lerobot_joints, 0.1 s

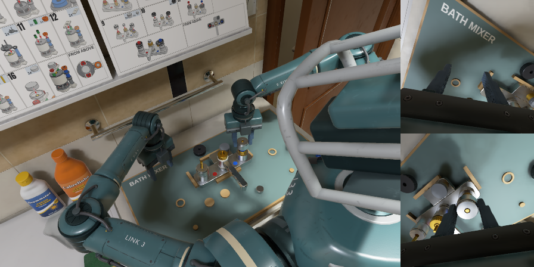R joints 105 25 -112 98 -78 73 -87, 455 -80 946, 0 0 -100, -41 -91 0, 41. L joints 87 40 -90 89 -92 88 -114, 510 200 940, 0 0 -100, 29 -96 0, 61. Torso joints 396. Base. Camera -57 310 1661, 63 -29 -72, -50 -86 -9
{"right_j1.pos": 104.7, "right_j2.pos": 24.5, "right_j3.pos": -111.9, "right_j4.pos": 97.5, "right_j5.pos": -78.3, "right_j6.pos": 73.1, "right_j7.pos": -87.1, "right_grip.pos": 37, "left_j1.pos": 87.4, "left_j2.pos": 40.2, "left_j3.pos": -90.4, "left_j4.pos": 89.4, "left_j5.pos": -91.9, "left_j6.pos": 87.9, "left_j7.pos": -113.8, "left_grip.pos": 55, "t1.pos": 396.3, "forward.pos": 0.0, "left.pos": 0.0, "turn_left.pos": 0.0}

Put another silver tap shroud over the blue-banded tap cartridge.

{"right_j1.pos": 103.6, "right_j2.pos": 24.2, "right_j3.pos": -112.9, "right_j4.pos": 97.3, "right_j5.pos": -79.3, "right_j6.pos": 71.8, "right_j7.pos": -81.1, "right_grip.pos": 28, "left_j1.pos": 87.4, "left_j2.pos": 40.2, "left_j3.pos": -90.4, "left_j4.pos": 89.3, "left_j5.pos": -91.9, "left_j6.pos": 87.9, "left_j7.pos": -113.9, "left_grip.pos": 55, "t1.pos": 396.3, "forward.pos": 0.1, "left.pos": 0.1, "turn_left.pos": 0.0}
